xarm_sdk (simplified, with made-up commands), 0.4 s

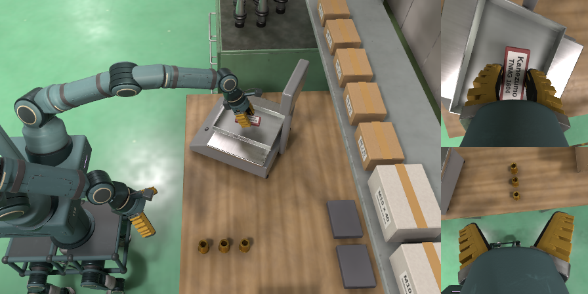R 497 -242 276, 57 2 -82, 4 -100 0, 87. L 805 206 162, 43 -12 -90, -26 -96 0, 38. Camera 688 -749 1271, 1 60 -80, 100 -2 -1
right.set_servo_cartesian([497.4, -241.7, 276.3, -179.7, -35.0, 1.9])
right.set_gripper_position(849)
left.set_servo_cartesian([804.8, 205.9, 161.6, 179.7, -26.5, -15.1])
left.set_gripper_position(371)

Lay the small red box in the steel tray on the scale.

right.set_servo_cartesian([497.4, -241.4, 276.3, -179.7, -35.0, 1.9])
left.set_servo_cartesian([808.8, 218.1, 125.7, 179.8, -26.5, -14.5])
left.set_gripper_position(334)
